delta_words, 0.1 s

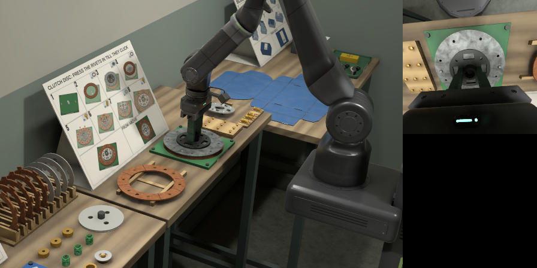R 43 894 1761, 0 100 0, -43 0 -90, 32. Base. Camera 939, 3 45 89, 100 -7 0

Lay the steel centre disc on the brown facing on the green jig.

R down 3 close 10 B500500500
